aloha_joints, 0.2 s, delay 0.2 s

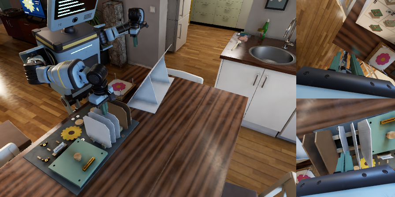R joints 121 28 -105 56 -72 95 20, 592 -275 161, 1 0 -100, 10 -99 0, 1. L joints 118 72 -71 126 118 -115 -93, 290 334 217, 1 -1 -100, 44 -90 1, 29. Torso joints 507. Base. Camera 1154 -691 780, -46 63 -63, 81 59 0
[2.068, 1.259, -1.232, 2.193, 2.056, -2.002, -1.621, 0.26, 2.103, 0.489, -1.838, 0.970, -1.262, 1.667, 0.352, 0.01, 0.507, 0.000, 0.000, 0.000]

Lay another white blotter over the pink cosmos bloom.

[2.068, 1.260, -1.232, 2.194, 2.056, -2.002, -1.621, 0.26, 2.134, 0.469, -1.826, 0.924, -1.254, 1.714, 0.332, 0.00, 0.507, 0.000, 0.000, 0.000]
